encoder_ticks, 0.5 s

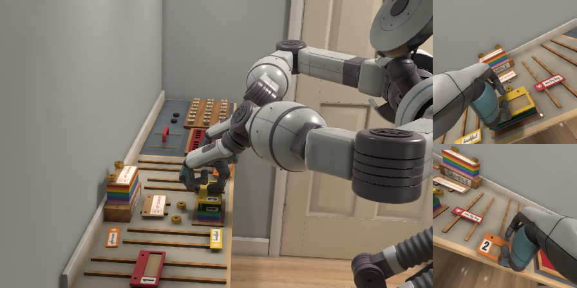R joints 127 51 -97 130 50 -75 92, 663 -95 24, 0 14 -99, 100 -6 -1, 12, tips 24 36 134, 26 81 136, 9 54 93. L joints -40 119 73 127 58 -63 79, 693 187 60, 0 -14 -99, -100 -3 0, 7, tips 24 -38 133, 27 -75 136, 9 -56 79. Torso joints 279. Base. Camera 616 1489 681, 3 -94 -35, -100 -5 4
3493,2632,942,3527,2613,1196,3093,12,24,36,134,26,81,136,9,54,93,1593,3399,2874,3489,2708,1334,2951,7,24,-38,133,27,-75,136,9,-56,79,279,0,0,2048

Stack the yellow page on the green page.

3493,2632,942,3526,2613,1196,3093,12,24,35,134,25,81,135,9,54,93,1583,3402,2865,3487,2689,1344,2961,0,25,-46,131,28,-68,133,9,-56,79,279,0,0,2048
